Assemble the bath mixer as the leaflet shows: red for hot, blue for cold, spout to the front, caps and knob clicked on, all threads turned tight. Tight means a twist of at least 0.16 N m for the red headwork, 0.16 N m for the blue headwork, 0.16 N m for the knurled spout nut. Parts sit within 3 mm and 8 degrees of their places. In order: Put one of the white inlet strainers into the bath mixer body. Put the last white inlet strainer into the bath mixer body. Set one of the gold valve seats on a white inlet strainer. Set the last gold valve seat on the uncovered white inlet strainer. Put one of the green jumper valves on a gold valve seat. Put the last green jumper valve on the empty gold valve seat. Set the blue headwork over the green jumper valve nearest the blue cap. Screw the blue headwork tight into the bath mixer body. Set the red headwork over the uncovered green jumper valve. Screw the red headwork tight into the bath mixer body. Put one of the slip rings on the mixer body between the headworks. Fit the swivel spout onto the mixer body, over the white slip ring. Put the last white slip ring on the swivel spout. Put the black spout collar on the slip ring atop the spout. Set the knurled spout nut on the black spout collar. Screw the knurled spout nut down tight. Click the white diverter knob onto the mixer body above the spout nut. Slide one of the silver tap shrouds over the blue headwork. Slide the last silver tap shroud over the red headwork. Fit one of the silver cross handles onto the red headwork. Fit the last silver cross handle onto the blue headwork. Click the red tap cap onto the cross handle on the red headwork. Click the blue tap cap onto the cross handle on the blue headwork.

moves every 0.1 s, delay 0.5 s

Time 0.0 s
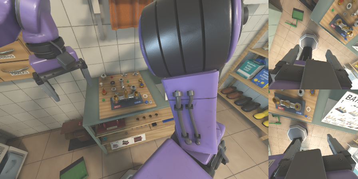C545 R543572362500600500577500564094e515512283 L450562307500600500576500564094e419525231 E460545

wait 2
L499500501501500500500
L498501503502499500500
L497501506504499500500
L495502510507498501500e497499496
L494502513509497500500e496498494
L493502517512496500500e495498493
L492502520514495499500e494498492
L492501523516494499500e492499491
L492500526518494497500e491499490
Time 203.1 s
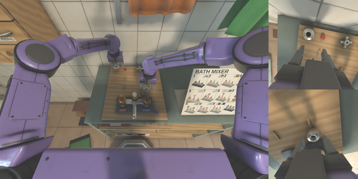C557 R520642342500600500599500486062e576540300 L468635388500597522600500501061e431553305 E500557

hold
hold
hold
hold
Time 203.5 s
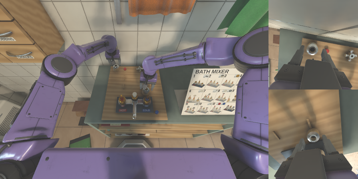C557 R520642342500600500599500486062e576540300 L462641399500596527600500501061e436566308 E500557

R500507500
R500514500
R500523500
R500527500e496515508
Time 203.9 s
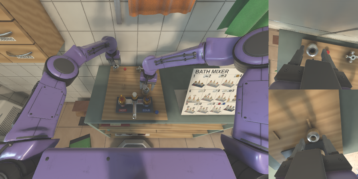C557 R520642342500600500599500486062e576540300 L462642400500596527600500501061e436567308 E500557

R500525500
R500519500
R500511500
hold
hold
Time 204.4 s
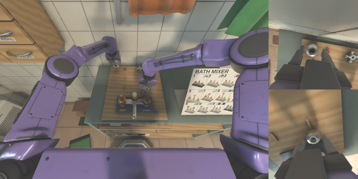C557 R520646342500600500599500486062e575541301 L462642400500596528600500501061e436567308 E500557

hold
hold
R500500499500500500476
hold
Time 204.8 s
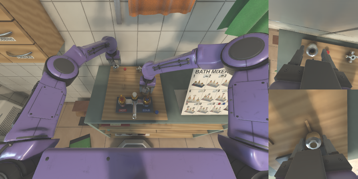C557 R520652342500600500599500486062e574545303 L462642400500596528600500501061e436567308 E500557

hold
hold
hold
hold
R500493500
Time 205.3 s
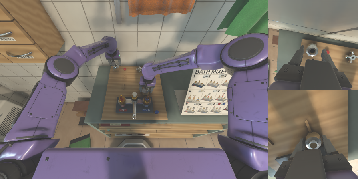C557 R520653342500600500599500486051e574545303 L462642400500596528600500501061e436567308 E500557

R500485500
R500470500500498500500
R500456499500497500500e512479487
R499443496500495500500e515474483
R499436491500494500500e517471479
R499433484500493500500e517468475
R499436476499493500500e516468472
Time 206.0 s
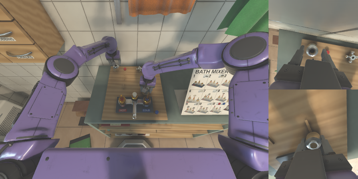C557 R520651342500600500599500486051e574545302 L462642400500596527600500501061e436567308 E500557

R498445463499493500500e517469470
R497457452499493500500e516472470
R497471446499493499500e515476473
R497483447499494499500
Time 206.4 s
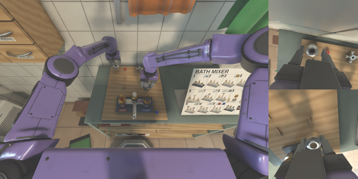C557 R520635341500600501600500491051e578538298 L462642400500596527600500501061e436567308 E500557

R498495459
R499503473
R500505486500499500500
R500504494
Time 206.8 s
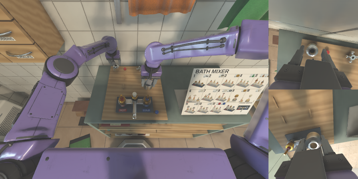C557 R520618330499600501600501498051e583528290 L462641400500596527600500501061e436567308 E500557

hold
hold
hold
hold
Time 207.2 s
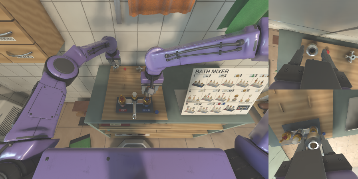C557 R519616318500600500600500502051e585523284 L462641400500596528600500501061e436567308 E500557

hold
hold
hold
R500509500 L500507500
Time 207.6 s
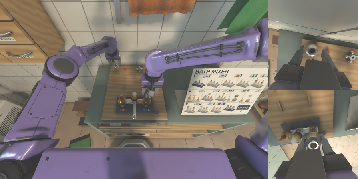C557 R519617317500600500600500503051e586523284 L462641400500596528600500501061e436567308 E500557

R500519500 L499514500
R500532500e493511514 L499523500
R500539500e492515518 L499527500
R500536500 L500524500
R500529500 L501519500
R500519499 L500511500
R500511499
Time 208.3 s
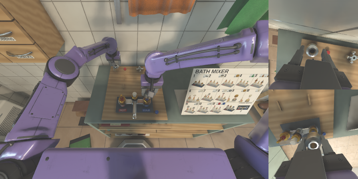C557 R519620318500600500600500502051e585523285 L462644400500596527600500501061e436568308 E500557

R500506499
hold
R500501500
L500500500500500500476
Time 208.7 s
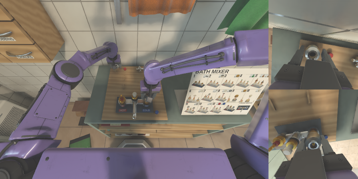C557 R519630317500600500600500503051e583527289 L462651400500596527600500501061e438572308 E500557

hold
hold
hold
hold
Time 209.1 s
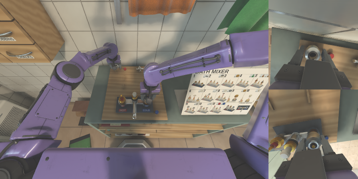C557 R519632317500600500600500503051e582528290 L462652400500596528600500501061e438573308 E500557

hold
R500507500
R500514500
R500518500
R500517500
R500512500
hold
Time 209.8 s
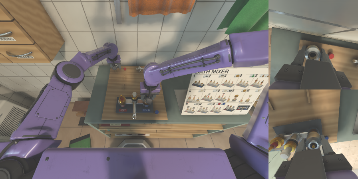C557 R519633317500600500600500503051e582528290 L462652400500596528600500501051e438573308 E500557

hold
R500501499
hold
hold
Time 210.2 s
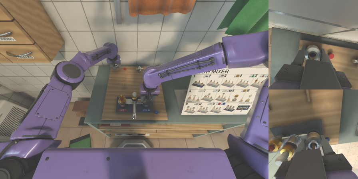C557 R519637318500600500600500503051e580530292 L462652400500596528600500501051e438573308 E500557

R500500500500500500510
hold
hold
hold
R500496500 L500496499
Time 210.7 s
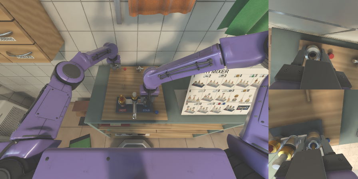C557 R519639317500600500600500503051e579530293 L462652400500596528600500501051e438573308 E500557

R500490500 L500488499
R499482506501499500500e507496495 L502476493
R498476518503499500500e506496495 L505464482
R497479535505498500507e502501500 L509457466
R495489552508498500500e494508507 L512459450
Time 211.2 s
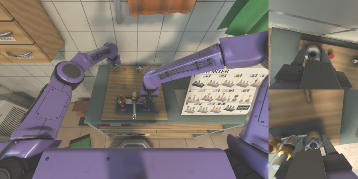C557 R519639318500600500600500503061e579530293 L462652400500596528600500501051e438573308 E500557

R494500564509497500500e488515515 L514464437
R494508572511497500500e484521519 L515470429e475436473
R493511575511497500500e483524521 L516473426e481441471
R493512576512497501500e482527521 L517475425e486446469
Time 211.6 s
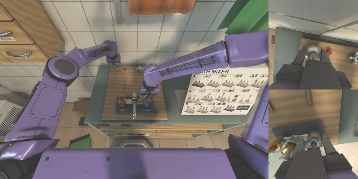C557 R519634320500600502600500503061e581529292 L463645398500596528600500501051e436568308 E500557

R493512576512497501500e481530521 L517475425e491450468
R493512576512497501500e480532520 L517476425e495453466
R493512576512497501500e478535519 L517476425e497456464
R493512577513497501500e477538518 L517476426e499459463
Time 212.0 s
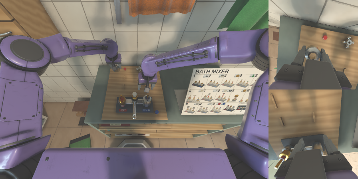C557 R517633338499599510600500506068e578532295 L467634381500596529600500501051e427547303 E500557

R492512577513496501500e475541517 L517476426e500462462
R492512576513496501500e472545516 L517476426e501464460
R493513572512497501500e470548513 L516477428e502468460
R494513566511497501500 L515479432e503472462
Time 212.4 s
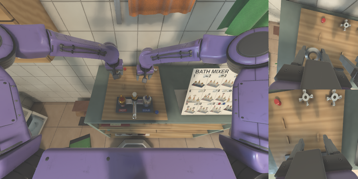C557 R515637361498598521600500509068e573541301 L472627359500596529600500501051e423531293 E500557

R495514551509498501500 L512486444e503479470
R497515533 L509494460
R498514517 L505501476
L503503488
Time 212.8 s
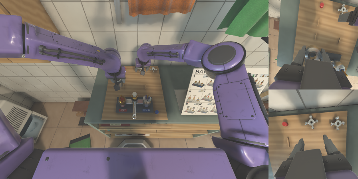C557 R512640383496595532599500513068e565553306 L478619338500596528600499501051e423519282 E500557

hold
hold
hold
R500500499
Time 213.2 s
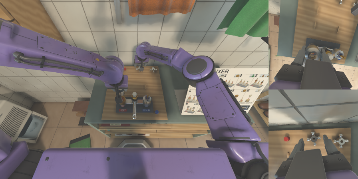C557 R511644398495592539599499515068e557567309 L481615322500596528600500501051e424512272 E500557

hold
hold
hold
hold
R500508500 L500509500
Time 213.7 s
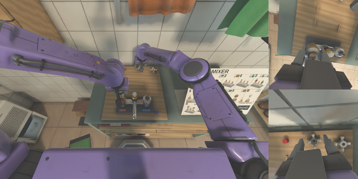C557 R511646399495591540599499515068e555570309 L482616320500596528600500501051e425511271 E500557

R500517499 L500519500
R500522499500501500500 L499532500
R500521499 L499539500e524507517
R500514500 L499536499e523508516
R500507500500500500476 L500529499
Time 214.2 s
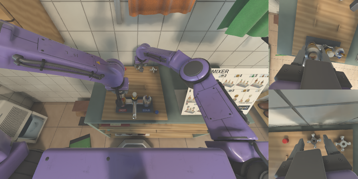C557 R511646399495591540599499515068e555569309 L482616320500596528600500501051e425511271 E500557

L500519499
L500511499
L500506500
hold
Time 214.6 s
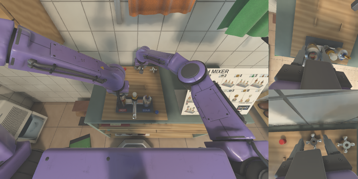C557 R511651399495591540599499514068e554573309 L482623320500596527600500501051e430512274 E500557

L500501500
hold
hold
L500507500
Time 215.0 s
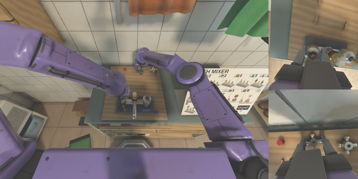C557 R511653399495591540599499514057e553574309 L481631320500596528600500501051e435514277 E500557

L500514500
L500518500
L500517500
L500512500
L500507499
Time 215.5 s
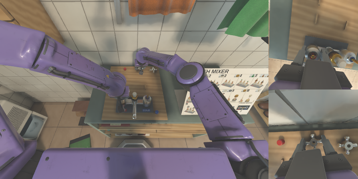C557 R511653399495591540599500514057e554574309 L482632320500596528600500501051e436514278 E500557

hold
hold
hold
L500500500500501500510
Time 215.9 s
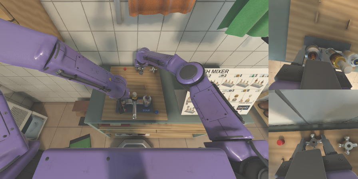C557 R511653399495591540599500514057e553574309 L481637320500596528600500501051e440515279 E500557

hold
hold
L500500500500500500500
L500499500
L500493500e491499499
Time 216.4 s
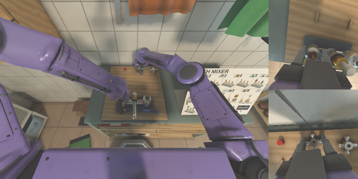C557 R511653399495591540599500514057e554574309 L482638320500596528600500501051e442515280 E500557

L500485502
L498474511498500500500
R500499500500500500500 L496466523496500500471
R500493499 L493466540493500500500e453516512
R499485497 L488471553491500500500e457525520
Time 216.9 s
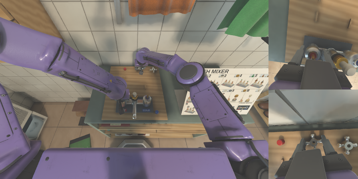C557 R511653399495591540599500514057e554574309 L482638320500596528600500501061e441515280 E500557

R493474484500501500500 L480476560489500500500e462531524
R488467468500502500500 L470481560489500500500e467531523
R482465451 L457484551489500500500e466528516
R478466439500503500500 L445488538489500500500e464524508
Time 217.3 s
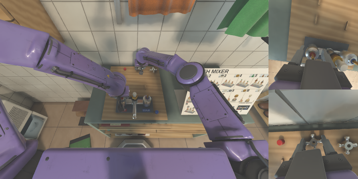C557 R510653399495591540599500514057e553574309 L481632322500596527600500501053e434515279 E500557

R476468433499503500500 L435493522490500500500e460519499
R475469430499503500500e500442480 L431497510490500500500e460516492
R475470430499503500500e496446477 L438499503492500500500e464512490
R475470429499503500500e493450475 L450500500494500501500e473509490
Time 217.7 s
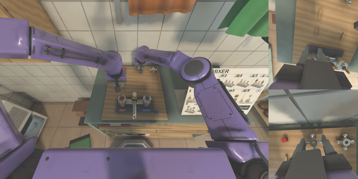C557 R509647396495591541599500514057e556566308 L477623338500599517600500501032e422522285 E500557

R476470429499503500500e489453472 L468500499496500501500
R476470430499503499500e487456470
R475470430499503499500e485459468
R475470430499503499500e484461467
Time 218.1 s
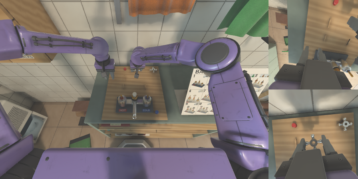C557 R502638378496591541599500511057e559547305 L459621347500600506600500501032e410529286 E500557

R474470430499503500500e484464466
R475470431500503500500e485467465
R476472434500503500500e486472466
R478476440
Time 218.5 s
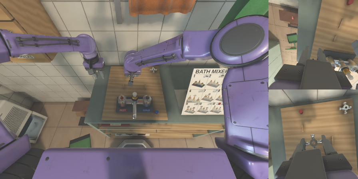C557 R495629357496591541600500508057e557533297 L447621347500600500600500500032e404532284 E500557

R483486454
R489495469499501500500
R494501483
hold
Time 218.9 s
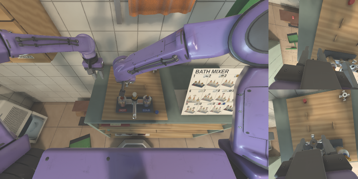C557 R488620337498591541600500505057e552521287 L446621347500600500600500501032e403532284 E500557

hold
hold
hold
hold
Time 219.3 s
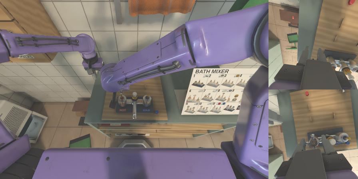C557 R482614322499591541600500503057e548515279 L446621347500600500600500501032e404532284 E500557

R500500500
hold
hold
R500507499
R500514498
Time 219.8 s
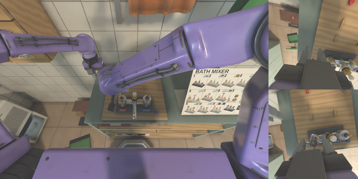C557 R482615320499591541600500503057e547515278 L446621347500600500600500501032e403532284 E500557

R500518498
R501517499
R500513500
R501509500
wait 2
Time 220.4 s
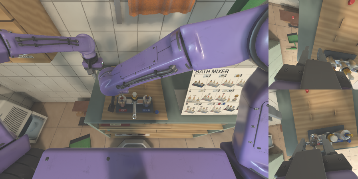C557 R481617319499591540600500503057e547515278 L446621347500600500600500501032e403532284 E500557

hold
hold
R500508499e496504504
R500515499e492506505
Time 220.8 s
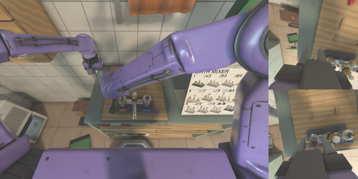C557 R482621319499591541600500503057e544517278 L446621347500600500600500501032e403532284 E500557

R500520499e489508506
R500520500e489508504
R500514500e492506503
R500508500
hold
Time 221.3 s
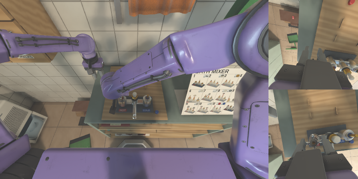C557 R482622319499591541600500503057e544517279 L446621347500600500600500501032e403532284 E500557

hold
hold
hold
R500500500500500500510
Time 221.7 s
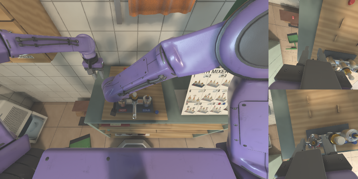C557 R482627319499591541600500503057e541519280 L446621347500600500600500501032e404532284 E500557

hold
hold
hold
R500496500
R500488500
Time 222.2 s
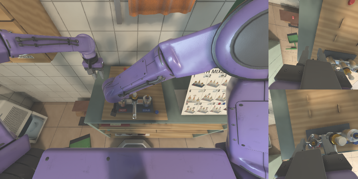C557 R482628319499591541600500503057e540519280 L446621347500600500600500501032e403532284 E500557

R505479506
R514472517498500500500
R525476532497500500500e538500513
R535489545496500500500e542509523
R542504555496501499500e541518529
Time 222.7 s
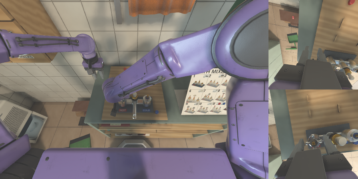C557 R482628319499591541600500503067e540519280 L446621347500600500600500501032e403532284 E500557

R545514559495501499500
R546519561495501499500 L500500500
R547521561495500500500
R547522561496500500500e533534527
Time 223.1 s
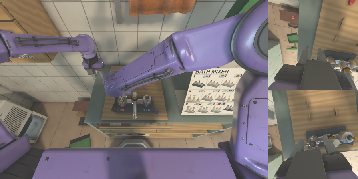C557 R484622323499592540600500503067e547518281 L446621347500600500600500501032e404532284 E500557

R547522561496500500500e531537525
R547522561496500500500e528539524
R547522561496501500500e524541522
R547522561496501500500e520543520
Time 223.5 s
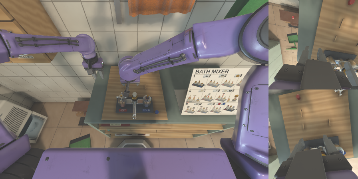C557 R496623339500594535600500502067e558524290 L446621347500600500600500501032e403532284 E500557

R547522561496501500500
R547521561496500500500
R546521561496500500500
R544521559497500500500
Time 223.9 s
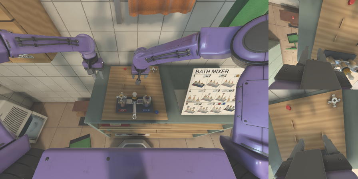C557 R510630358499595530600500502067e568534298 L446621347500600500600500501032e403532284 E500557

R541521554497500500500
R532521543498500500500
R521520528
R510516514
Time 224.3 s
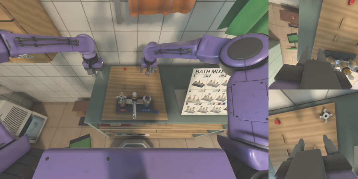C557 R523636376500597525600500502067e573547304 L446621347500600500600500501032e403532284 E500557

hold
hold
hold
hold
